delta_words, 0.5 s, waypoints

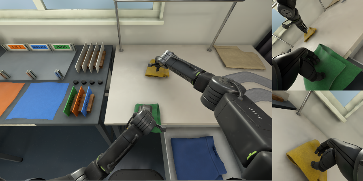R 133 553 603, 0 99 14, -1 -14 99, 24, tips 13 21 104, 17 57 105, 3 58 105, -10 58 102, -23 60 92. L 57 586 274, 1 100 5, -19 5 -98, 34, tips 12 -16 105, 18 -63 106, 3 -62 106, -10 -63 102, -23 -65 92. Base. Head 0 53. Camera 1393, 0 80 60, 100 0 0

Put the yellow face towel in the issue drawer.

R right 1 down 32 away 1 tipnear 3 open 1t500500500i500500500m500500501l500501500 L down 1 close 1t501499499i500501499m500499499r500502500l500502500 B500500500
